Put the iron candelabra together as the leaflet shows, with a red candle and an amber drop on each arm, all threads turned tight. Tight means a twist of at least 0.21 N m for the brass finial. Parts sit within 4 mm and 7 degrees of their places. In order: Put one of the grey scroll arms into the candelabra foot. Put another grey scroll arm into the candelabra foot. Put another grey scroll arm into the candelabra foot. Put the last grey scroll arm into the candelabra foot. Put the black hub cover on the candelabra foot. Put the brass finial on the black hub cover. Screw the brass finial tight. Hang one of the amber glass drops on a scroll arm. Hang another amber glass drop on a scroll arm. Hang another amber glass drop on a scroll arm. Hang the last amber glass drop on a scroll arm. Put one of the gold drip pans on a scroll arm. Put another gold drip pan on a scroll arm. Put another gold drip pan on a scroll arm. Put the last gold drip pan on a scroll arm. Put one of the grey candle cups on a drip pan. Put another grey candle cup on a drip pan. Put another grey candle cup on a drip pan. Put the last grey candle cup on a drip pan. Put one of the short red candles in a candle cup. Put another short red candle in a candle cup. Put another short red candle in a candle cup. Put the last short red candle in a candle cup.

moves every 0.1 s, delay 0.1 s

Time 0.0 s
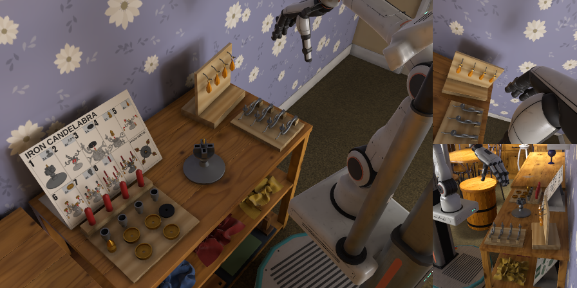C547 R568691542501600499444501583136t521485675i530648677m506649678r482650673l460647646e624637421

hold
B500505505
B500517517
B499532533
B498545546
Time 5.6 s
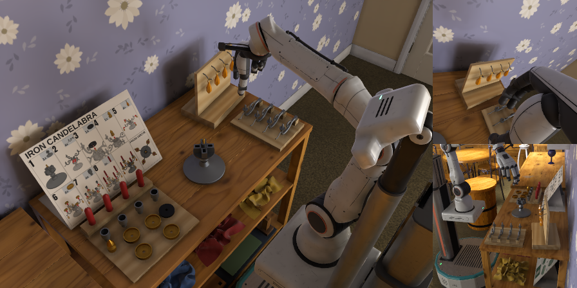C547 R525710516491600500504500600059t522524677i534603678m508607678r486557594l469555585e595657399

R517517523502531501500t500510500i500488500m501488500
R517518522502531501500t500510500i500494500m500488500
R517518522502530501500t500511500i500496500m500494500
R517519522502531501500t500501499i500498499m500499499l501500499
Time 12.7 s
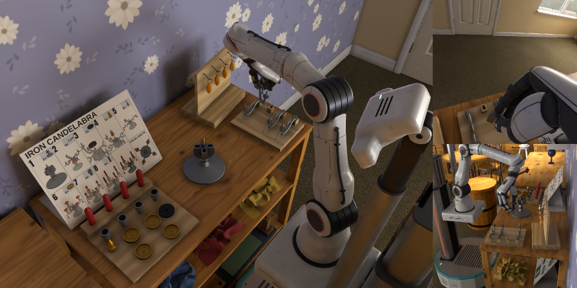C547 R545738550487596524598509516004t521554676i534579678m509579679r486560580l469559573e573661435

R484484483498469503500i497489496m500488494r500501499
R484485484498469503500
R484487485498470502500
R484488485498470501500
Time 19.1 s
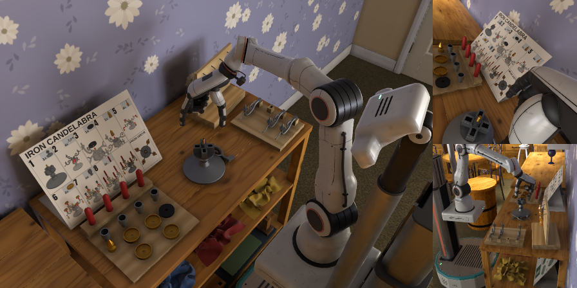C547 R492743501499598479400499500079t522498677i521636678m509562606r486557594l470555584e575660431

R504481501504520492500t500513500i500489500
R504486502503521492500t500512500i500489500
R503488501503521492500t500510499i500489500
R503490501503520492500t500509495i500489495
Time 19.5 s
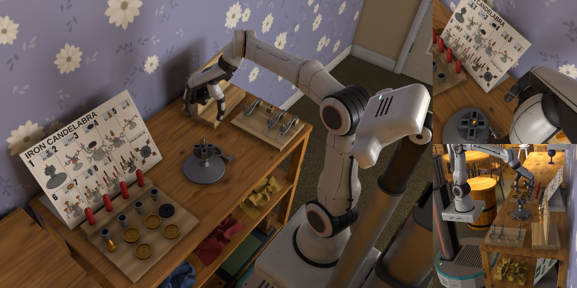C547 R494734502506598483406511531056t522514677i521622678m509562606r486557594l470555584e580657421

R504491502502520493500t500509489i500488488
R504493503501521493500t501509484i502488480
R504494503501522493500t500504491i500496491
R505495503501523493500t501505490i501497492
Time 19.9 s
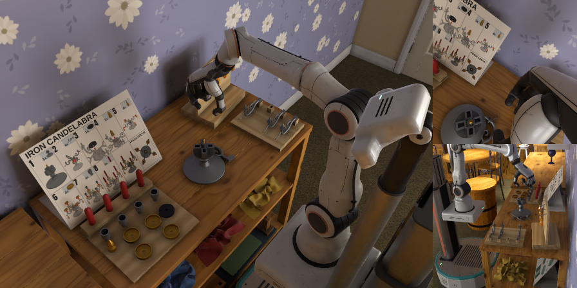C547 R496731503512598482422520559034t522527665i522604665m509562606r486557594l470555584e581657417

R505495502501524493500t501504495i501497496
R505497502501525493500t501503495i501498496
R506498503500527492500t500500498
R506500504500527492500t500499499
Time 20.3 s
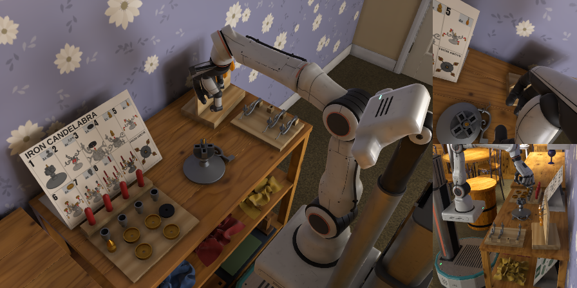C547 R498729504514597478456526586027t524533655i523600657m509562606r486557594l470555584e580657417

R506501504500528493500
R506502503500528493500
R506503503500528493500
R507505504499528493500t500501500
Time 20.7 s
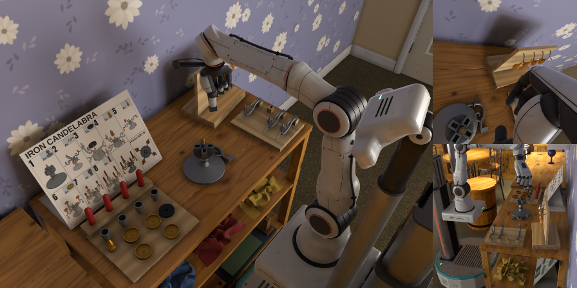C547 R500729506512595473499527596028t523532655i523601656m509562606r486557594l470555584e575658421

R507507503499527492500
R507509503499527492500
R506511503500528492500
R507515503500528492500
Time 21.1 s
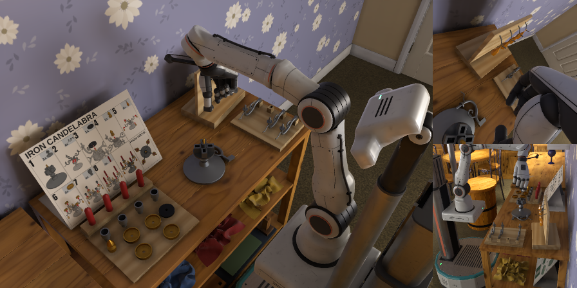C547 R503731507508595469542525587027t524533655i523601656m509562606r486557594l470555584e568660427

R507519502499526491500
R506525502499525491500
R505530502499521492500
R504529501499514494500
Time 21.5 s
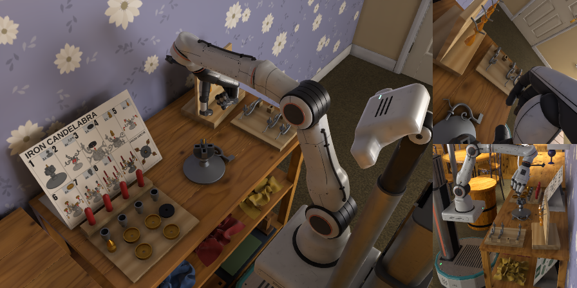C547 R505740508507594467575517564027t524533655i523601656m509562606r486557594l470555584e558665435

R503523500499506497500
R502511499
R501503499500500500500
hold
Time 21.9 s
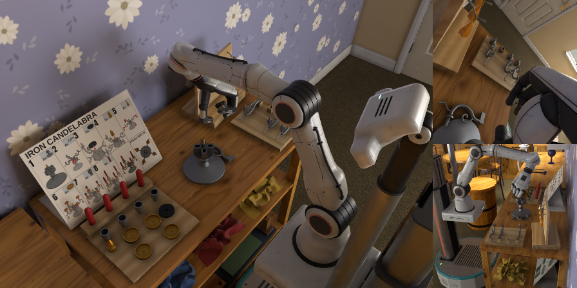C547 R506748509507594466581514557027t524533655i523601656m509562606r486557594l470555584e554668439

hold
R501509500
R502521501
R503533502
R503540503
